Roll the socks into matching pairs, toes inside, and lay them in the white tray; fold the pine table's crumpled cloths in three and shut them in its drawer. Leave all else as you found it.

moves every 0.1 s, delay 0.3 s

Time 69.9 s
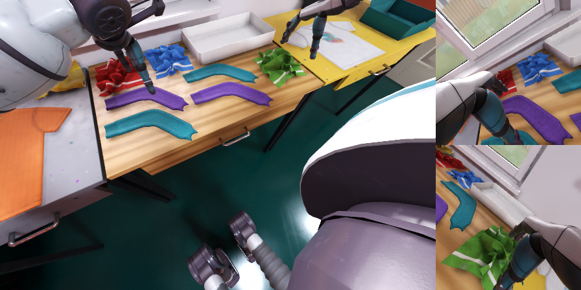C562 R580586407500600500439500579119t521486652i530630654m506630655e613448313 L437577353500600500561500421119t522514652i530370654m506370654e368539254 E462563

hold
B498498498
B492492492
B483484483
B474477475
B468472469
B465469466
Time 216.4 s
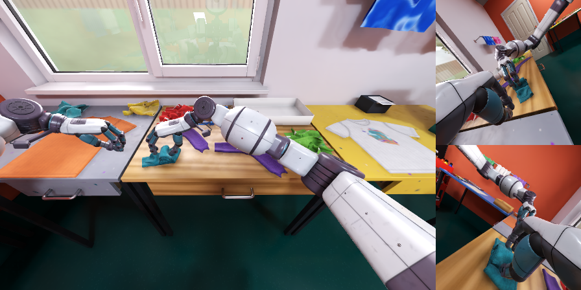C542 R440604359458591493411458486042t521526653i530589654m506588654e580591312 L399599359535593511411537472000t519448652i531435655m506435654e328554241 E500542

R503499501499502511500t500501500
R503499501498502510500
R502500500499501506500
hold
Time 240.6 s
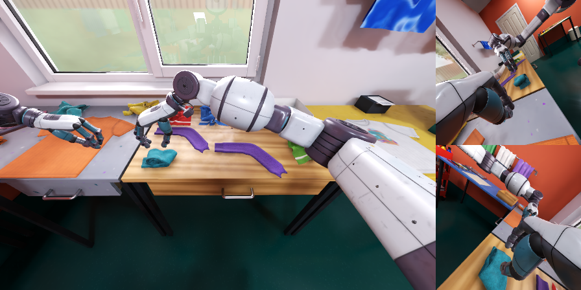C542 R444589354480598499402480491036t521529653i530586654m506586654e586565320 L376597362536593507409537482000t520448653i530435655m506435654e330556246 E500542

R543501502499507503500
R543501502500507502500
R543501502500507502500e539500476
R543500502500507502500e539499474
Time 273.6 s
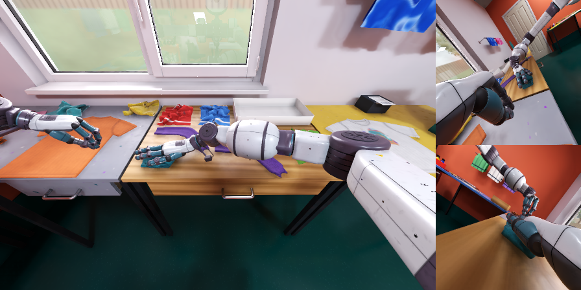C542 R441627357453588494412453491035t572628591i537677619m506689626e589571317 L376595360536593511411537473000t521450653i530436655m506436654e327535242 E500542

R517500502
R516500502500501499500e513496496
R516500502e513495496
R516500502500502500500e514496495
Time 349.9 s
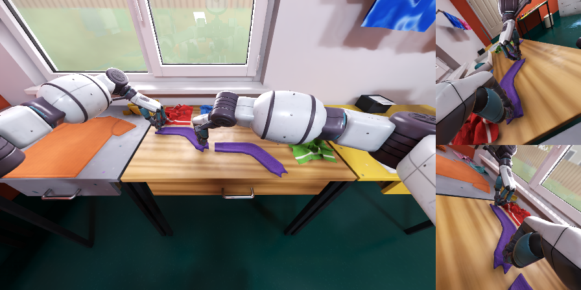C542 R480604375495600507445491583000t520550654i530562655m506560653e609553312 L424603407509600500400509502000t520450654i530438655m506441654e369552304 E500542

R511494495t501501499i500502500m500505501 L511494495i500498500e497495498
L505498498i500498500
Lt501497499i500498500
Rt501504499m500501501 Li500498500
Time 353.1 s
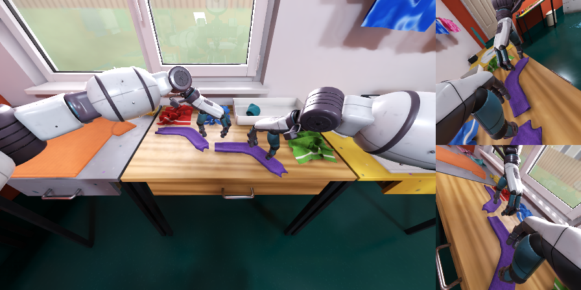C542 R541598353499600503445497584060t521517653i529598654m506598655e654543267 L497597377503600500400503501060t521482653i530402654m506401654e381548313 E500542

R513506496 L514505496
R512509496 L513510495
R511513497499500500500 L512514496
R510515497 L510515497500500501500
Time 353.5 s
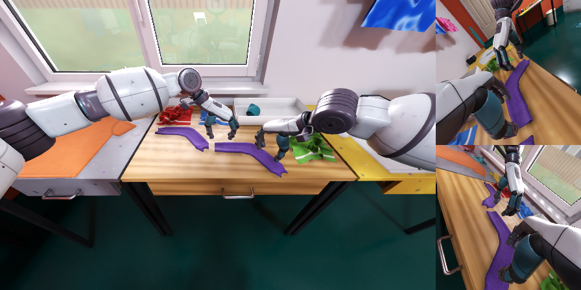C542 R547599351500600502445498584060t521517653i529598654m506598655e657543261 L504598375501600500400501501060t521482653i530402654m506401654e384548315 E500542

R508516497499500499500 L507515498
R506514498 L505514498
R503511499 L503512499
R502508499 L501508499
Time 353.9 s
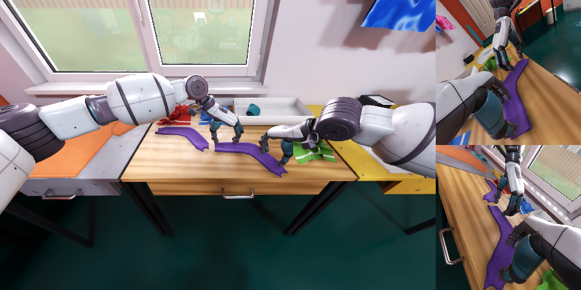C542 R552605349500600500445500584060t521517653i529598654m506598655e658545258 L508604373500600500400500501060t521482653i530402654m506401654e387550316 E500542

R501505500 L500504500
L500501500
hold
hold
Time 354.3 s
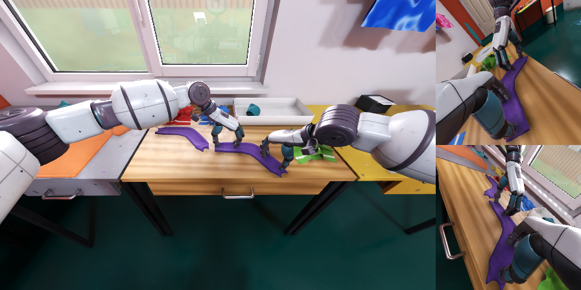C542 R553609349500600500445500584060t521517653i529598654m506598655e659546257 L509608373501600500400501501060t521482653i530402654m506401654e388552316 E500542

hold
R500501500 L500502500
R500502500 L500503500
R500503500 L500504500
R500503500 L500503500
R500503500 L500503500
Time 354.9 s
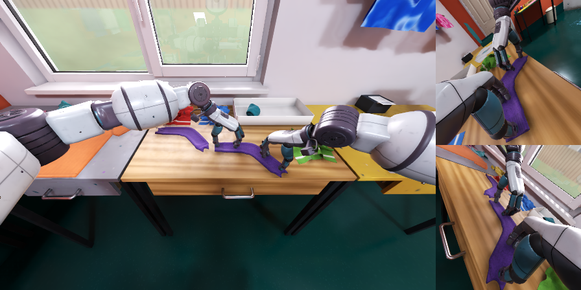C542 R553609349500600500445500584060t521517653i529598654m506598655e659546257 L509609373501600500400501501060t521482653i530402654m506401654e388553316 E500542

R500503500 L500503500
R500503500 L500504500
Lt501500501i499499501
Lm500500501
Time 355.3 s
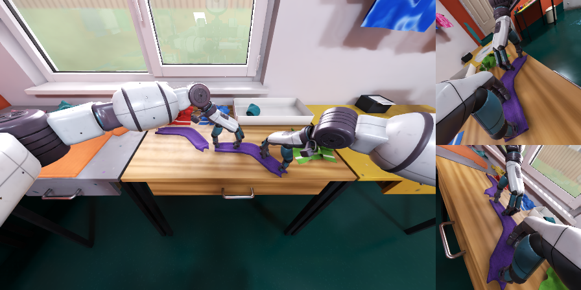C542 R553610349500600500445500584061t521517653i529598654m506598655e659546257 L509609373501600500400501501060t521482653i530402654m506402654e388553316 E500542

Ri501500500
hold
Rt500501500
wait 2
Rt500504500i500497500m500496500 L501504500t501496500i500504500m500504500
R499503502t500505500i500495500m500495500 L502504500t501495500i500506500m500506500
Rt500505500m500495500 L503504500
R499503503t500505500i500495500m500495500 L503504500t500495500i500506500m500506500
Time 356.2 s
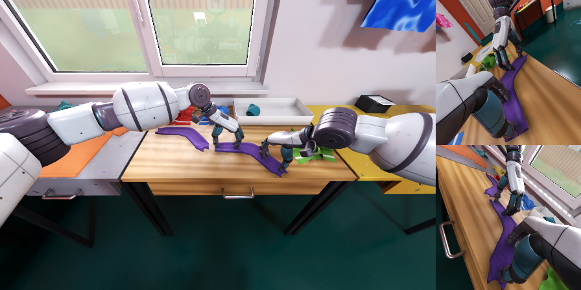C542 R553610349501600500445500584060t521518653i530598654m506598655e659546257 L509609373500600501400500501060t521482654i529402655m506402655e388553316 E500542

R499503503t500505500i500495500m500495500 L503504500t500495500i500507500m500506500
R498503503i500495500m500495500 L503504500t500495500i501507500m500506500
R499503503t500505500i500495500m500495500 L502504501t500494500i501507500m500506500
R499503503t501505500i500495500m500495500 L502504501t501494500i500507500m500506500
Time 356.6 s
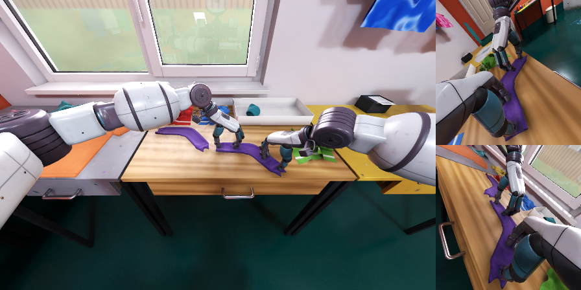C542 R552610350500600500445500584050t521522653i530593654m506592655e658547258 L510609373500600501400500501050t521479654i529409655m506409655e389554317 E500542

R499503502t501505500i500495500m500495500 L502504501t501494499i500507499m500506499
R498503502t500506500i500495500m500495500 L503504501t500493499i500508499m500506499
R498503503t500505500i500495500m500495500 L503504500t500494500i500507500m500506500
R498504503t500506500i500495500m500494500 L502504500i500505500
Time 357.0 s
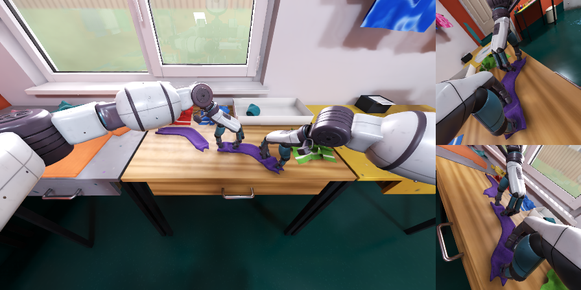C542 R551610351500600500445500584040t521526654i530587655m506586655e658547260 L512609373501600501400501501037t521474654i530417655m506416655e390554317 E500542

R498503502t500501500i500495500m500494500 L502504501t500495500i500506500m500505500
R499503502i500495500m500494500 L502504501t500494500i500507500m500505500
R499504503i500495500m500494500 L503504501t500493500m500505500
R499503503i500495500m500494500 L503504501t501494500i500507499m500505500
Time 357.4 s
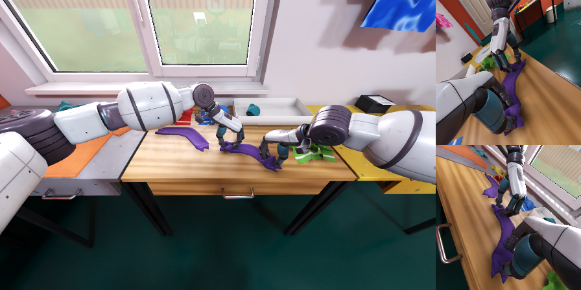C542 R551610352500600500445500584030t521531654i530582655m506580655e657547261 L513609373501600501400501501025t521468654i530424655m506423655e391554318 E500542

R499503503i500494500m500494500 L502504501t501494500i500508499m500506500
R499503503i500494500m500494500 L502504501t500493500m500505500
R499503503i500494500m500494500 L503504500t500493500i500506500m500506500
R499504503i500494499m500494499 L503504500t500493499i500506499m500506499
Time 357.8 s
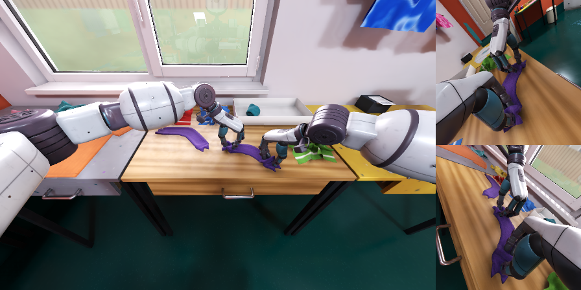C542 R550610353500600500445500584024t521530654i530576655m506573655e656547262 L514609373501600500400501501012t521462654i530431655m506429655e392554318 E500542

R499503503i500493499m500493499 L503504500t501492499m500506500
R499503502i500494500m500494500 L503504501t501496499m500502499
R499503502 Lt501490497i499506498m500502499
Ri500495500 Lt502483495i499511496m500504498
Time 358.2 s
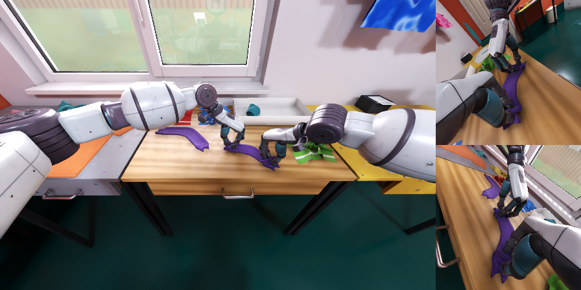C542 R549610354500600500445500584017t521530654i530569655m506566655e656548263 L515609373500600500400500501000t521457654i530437655m506436655e393554319 E500542

Rt501510499i500497499m500498499 Lt502478493i499514494m501506497
Rt501517497i499493497m500496498
Rt502523495i499490496m501494497
Rt502518495i499490496
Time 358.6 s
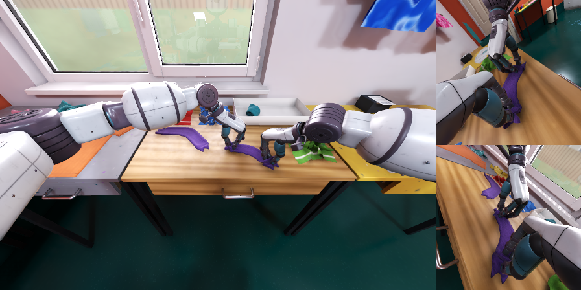C542 R549610355501600500445500584012t521530654i530563655m506561655e656548264 L516609373500600500400500501000t521456654i530437655m505438654e393554319 E500542

Rt502516495
Rt502516495i500489496
hold
R500499500t502517495 L500500500
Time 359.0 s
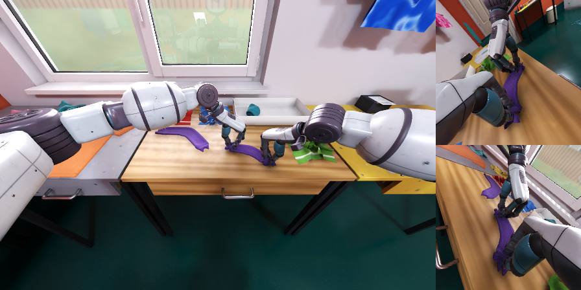C542 R549610355501600500445500584000t521540653i529560654m507559654e656548263 L516609373501600500400500501000t521455654i531437655m506438654e393554319 E500542

R500493500 L500493500
R500484500 L499485501
R499476500i498489496m500496498 L498477501
R492472502 L492473502
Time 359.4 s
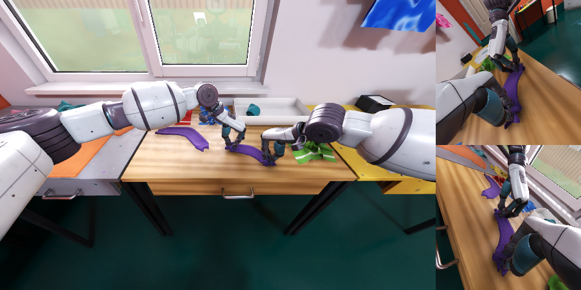C542 R549609354500600500445500584000t521540653i531559654m507558654e656547263 L516608373500600500400500501000t521454654i531437655m506438654e393553318 E500542

R482471506 L482471506e490484497
R472474510t502518495 L472474510e485485494
R465479512 L465479512e483491492
R464487512e478495534 L463487512e482495491
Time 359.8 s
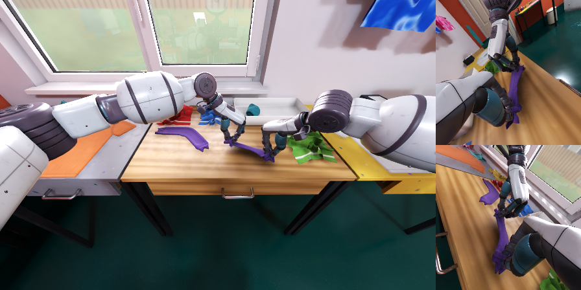C542 R545598356500600501445500584000t521540653i530559654m507558653e654545267 L512598374500600501400500501000t521454654i531437655m506438654e390549318 E500542

R466494513e478497531 L466494512e484498491
R468499513e478500529 L468499512e487501492
R467500513e477502528 L468500512e487501492
R467501513e476502528 L466501513e487501492
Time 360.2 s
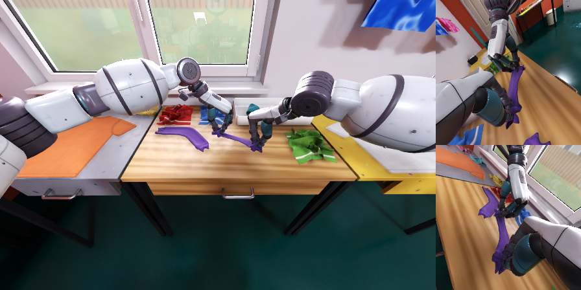C542 R532592361501600500445500584000t521540653i530559654m506558654e646543280 L498591379501600500400501501000t521454654i531437655m506438654e383546314 E500542

R466500513e475501527 L466500514e488500492
R466500514e474501527 L465500514e490499493
R465499515e471501527 L465500514
R464500515500500501500e470502526 L464500515
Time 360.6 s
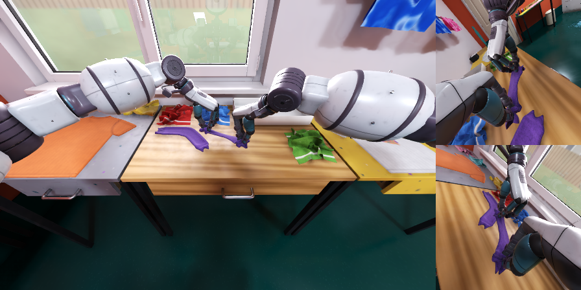C542 R518592366501600500445501584000t521540653i530559654m506558654e636543292 L484591385501600500400501501000t521454654i531437655m506438654e378546311 E500542

R463500516e469501525 L464501515
R465501515e469501523 L465500515500500501500
R467501514e470501521 L466501515
R472500512 L472500513
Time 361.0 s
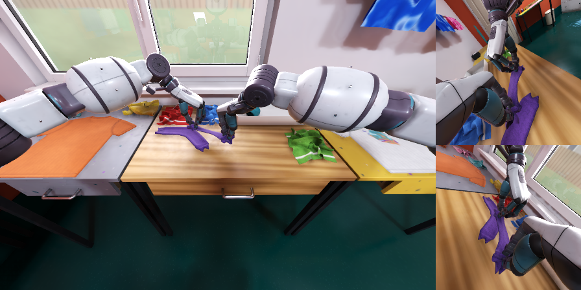C542 R504592372500600500445501584000t521540653i530559654m506558654e626544301 L471591390501600500400501501000t521454654i531437655m506438654e374547309 E500542

R479500510 L479500509
R487500506 L487499506
hold
L499500500
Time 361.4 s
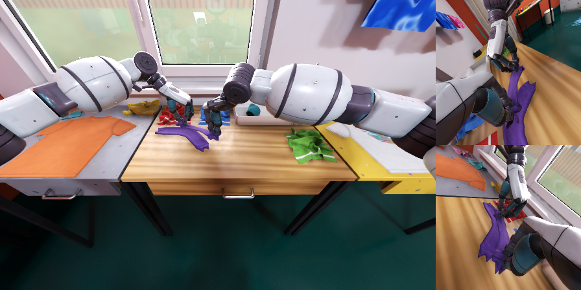C542 R491592378501600500445501584000t521540653i530559654m506558654e612544311 L458591397501600500400501501000t521454654i531437655m506438654e372547307 E500542

R501500500
hold
hold
hold
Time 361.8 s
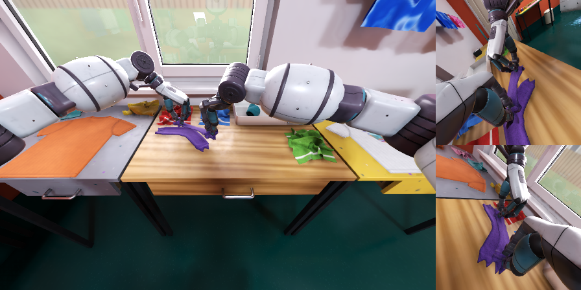C542 R489592379500600500445500584000t521540653i530559654m506558654e611544312 L456591397500600500400500501000t521454654i531437655m506438654e372547307 E500542

R496501506 L496501506
R491502512 L491502511
R486504518 L486505516
R483506521 L482507519
R481509521e478501511 L480509519
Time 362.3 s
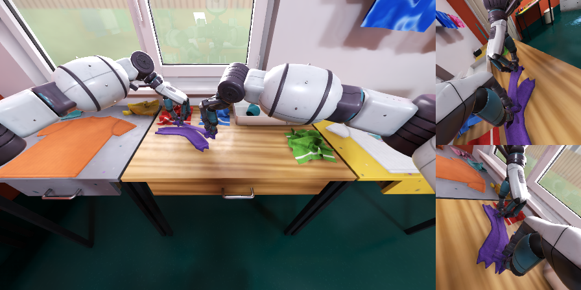C542 R487592381500600500445500584000t521540653i530559654m506558654e609545313 L454591400500600500400500501000t521454654i531437655m506438654e373547308 E500542

R481511518 L480511517
R482513514 L481514513
R483515510 L482515509e502502501
R485516507 L484516506
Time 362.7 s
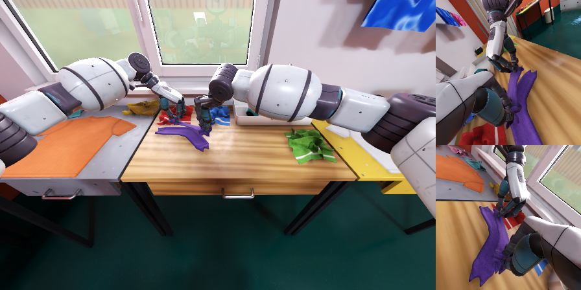C542 R480596390500600500445500584000t521540653i530559654m506558654e600546318 L447595407501600500400501501000t521454654i531437655m506438654e376548310 E500542

R486516503 L486515503
R489518498 L489517498
R491517495 L491517494
R494514493 L494515492
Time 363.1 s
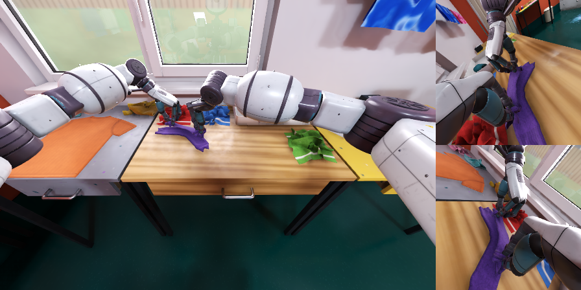C542 R474602393500600500445500584000t521540653i530559654m506558654e593549320 L440602410501600500400501501000t521454654i531437655m506438654e377550310 E500542

R497511493 L496511493
R499507496 L499505496
hold
R500500500
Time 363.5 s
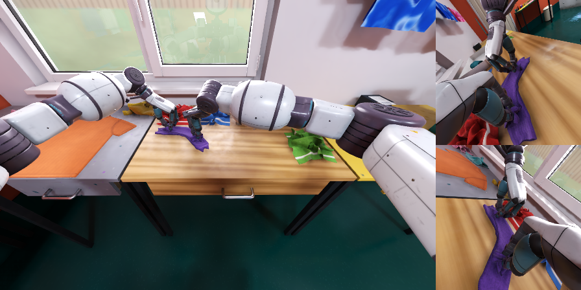C542 R471608390500600500445500584000t521540653i530559654m506558654e591553320 L437608408500600500400500501000t521454654i531437655m506438654e374554307 E500542

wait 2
L500501500
Rt502515496i499494498m500501499 L499501500t502484494i499510496m500501498
R501500498t501500499i500512502m499515501 L498501500t501501498i499492501m499486501
R502500497t500484500i500532502m499529502 L497501500t500521500i499472502m499470502
Rt500476500i500535500m500531501 L497501500t500529500i499472500m500467501
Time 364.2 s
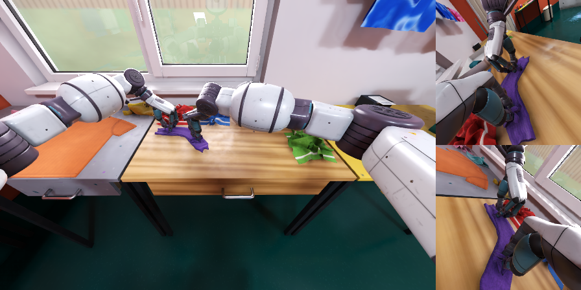C542 R471609390500600500445500584000t521540653i530559654m506558654e591554320 L437608408500600500400500501000t521454654i531437655m506438654e374554307 E500542

R501501498t500479501i500528499m500520500 L497500500i499468498
R501501498i500519497m500515499 L497500500t500512500i500478496
R502500498t500497500i500506499m500508500 L497500500i500484497
R502500498 L497500500i500498500
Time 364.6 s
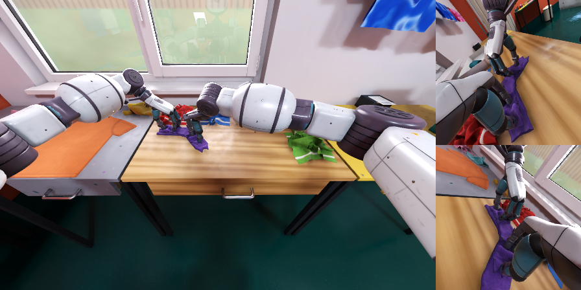C542 R471609389500600500445500584051t521521653i530594655m506590655e592554320 L436608408500600500400500501052t521479653i530408655m506405655e373554307 E500542

R501500497i500497501 L497500500i500505502
R501500497 L497500500i500507502
R501500497 L497501500
R502501498 L497501500
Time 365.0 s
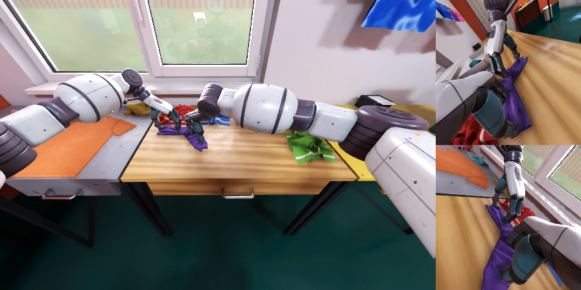C542 R472609388500600500445500584061t521518653i530600654m506598654e593554320 L435608408500600500400500501063t521482653i530397654m506402655e373554307 E500542

R502501498 L497501500i500501500
R502501498 L497501500
R502501498 L497502500i500501500
R502501498 L497502500
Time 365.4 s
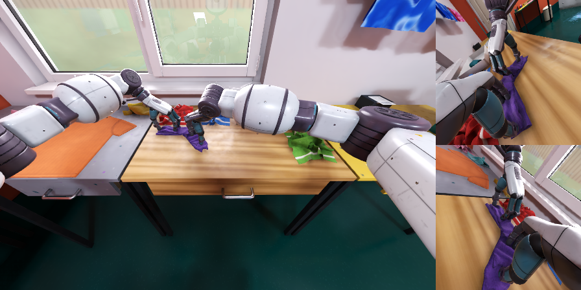C542 R473609387500600500445500584060t521518653i530599654m506598654e594554319 L433609408500600500400500501060t521482653i530401655m506402655e372554306 E500542

R502501497 L497501500
L497501500i501502500
R501501498 L497501500
R501501498 L497502500
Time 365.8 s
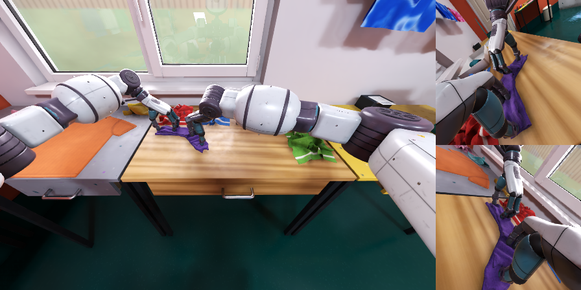C542 R473609386500600501445500584060t521518653i530599654m506598655e595554319 L432609408501600500400501501060t521482653i530401655m506402655e372554306 E500542

R502501497 L497501501
R502501497 L497501501m499500500
Ri501499500 L497502500i499501500
L498501500
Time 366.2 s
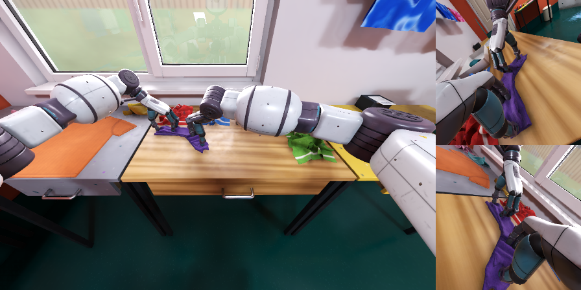C542 R474609385500600501445500584060t521518653i530599654m506598655e596555318 L431609408501600500400501501060t521482653i531402655m506401655e372554306 E500542

R500501500 Lt501501500
Ri500499500
Lt501501499
Li500501499
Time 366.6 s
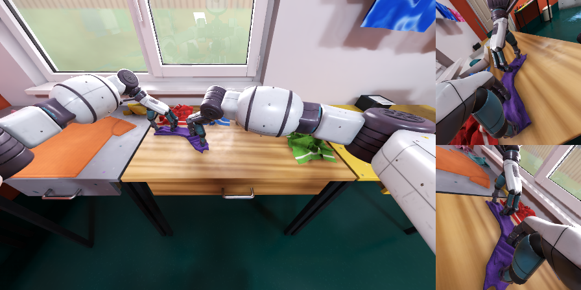C542 R474610385500600501445500584060t521518653i530598655m506598655e597555318 L430609408500600500400500501060t522482653i530402655m505401655e372554306 E500542

Ri499499500 Lm501501500
R499500501497500498500t500503500i499496500m500496500 Lt500501500
R497498504491500494500t500507500i500493500m500493500
R496496506488500492500t500510500i500490500m500490500 Li500499501
R496496506488500492500t500511500i500489500m500489500
R497498504490500494500t500510500i500489500m500489500 Lt500500501
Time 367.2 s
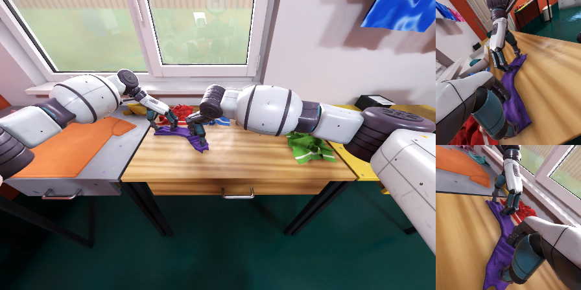C542 R474609385503600495445506583055t521520653i530595655m506596654e593553320 L430609408500600500400500501060t522483653i530403654m506402655e371554306 E500542

R497498503493500496500t500509500i500495500m500495500
R497499504496500497500t500502500i500495500m500495500 Lt499500501
R497499504497500498500t500503500
R497501504498500498500t500502499i500496499m500498499
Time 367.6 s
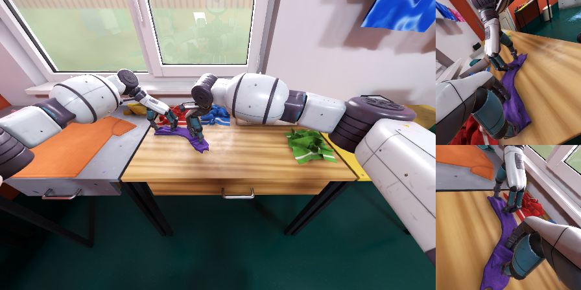C542 R473608386512597481446522581030t521533653i530583655m506583655e585550323 L430609408500600500400500501060t522483653i530402655m506402655e372554306 E500542

R497501504t501513496i500490497m500495498
R498501504499500499500t500501500i500499500m500499500
R499500503t500504500i500498500m500499500
R499501502t501509498i500494499m500497499 Lm499500500
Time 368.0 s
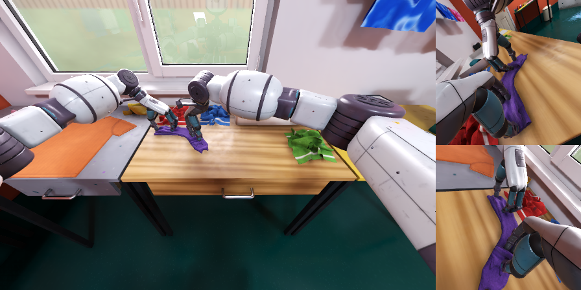C542 R472608388515596478447526581020t522538652i530578654m506580654e581549325 L430609408500600500400500501060t521482654i530402655m506402654e372554306 E500542

R499501501t500496501i500503501m500502501 Lt500500499
R500502500502500501500
R500501500504500503500t499491502m500503501
R501502499507500505500e517503495
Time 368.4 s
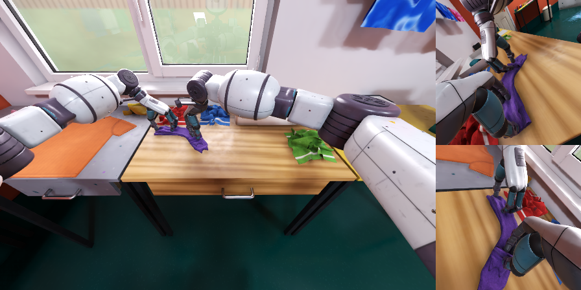C542 R471608389515596477447527580010t522545651i530573653m506577653e579549325 L430609408500600500400500501060t521482654i530402655m505402654e372554306 E500542

R502503498511500507500i500502500 Lm500499500
R503503497513500508500 Li500499499
R503504497514500510500i500502500
R502504498511500508500
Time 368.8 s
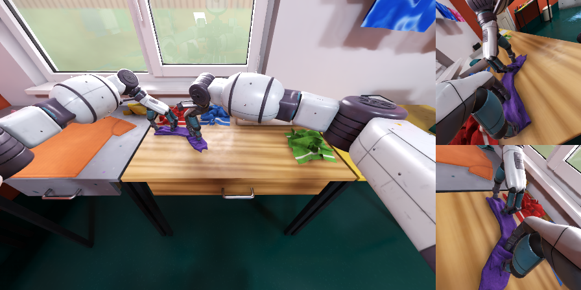C542 R471608389509599487446515583023t521536653i530579655m506580654e586550323 L430609408501600500400501501060t521482653i530402655m505402654e372554306 E500542

R501503498506500505500 Lm501500500
hold
Li500500501
Lt500500501
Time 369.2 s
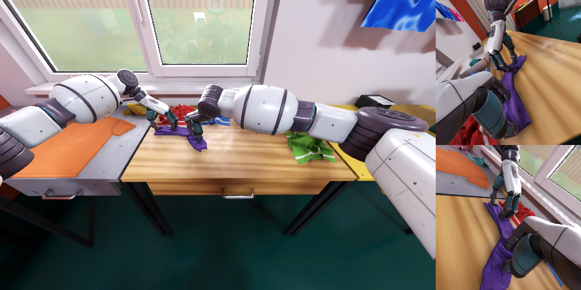C542 R472609388498600503445497583024t521536653i530581654m506580654e594555319 L430609408500600500400500501060t521482653i530401654m505402654e372554306 E500542

Rt500495501i500505500m500505500
R501502499t500490501i500509500m500508500
R502502498t501485500i500514500m500511500
R502502498t501481500i500512500m500511500
R502502498t501479499i500510500m500511500
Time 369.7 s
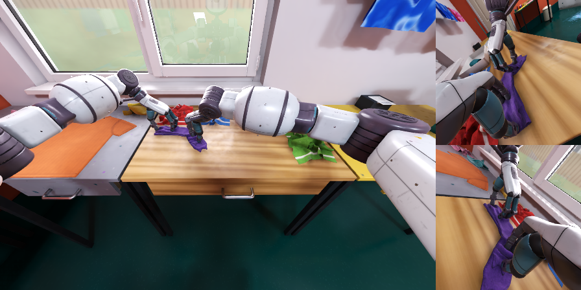C542 R472609388498600503445497583028t521535653i530583654m506583654e595555319 L430609408500600500400500501060t521482654i530402655m506402654e372554306 E500542

R502502497t500479499i500507500m500510500
R502502497t500483499i500505500 Lt500501499i500501500
R502502497
R502502497t500496500i500498500m500499500
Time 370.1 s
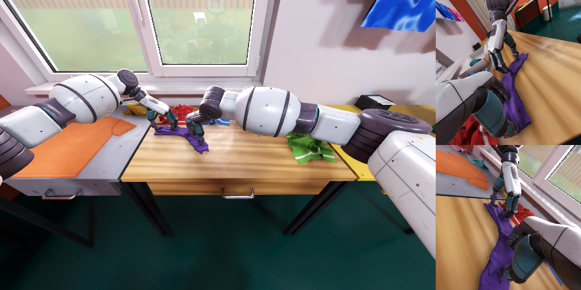C542 R472609387498600503445497583060t522516653i530597654m506596654e596556318 L430609408500600500400500501060t521482654i530402655m506402654e372554306 E500542

R502502498t500517501i500490500m500495500 Lm499500500
R502502498t501532499i500482498m500490499 Li501500500
R502502498t502540495i500478496m500488498
R502502498t502528495i500483497m500488498
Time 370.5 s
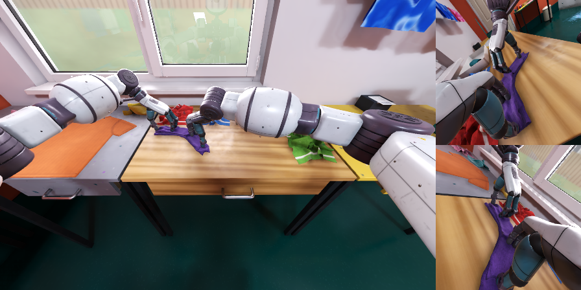C542 R473609386498600503445497583073t522506652i530599654m506600654e597556318 L430609408500600500400500501060t521482653i530402655m506402654e372554306 E500542

R502501498t500512498m500489499
R501500497t499497501i500497501 Lt500500501
R501501497t499492503i500501502m500495501 L500501500i499500500
Rt499492502m500497501
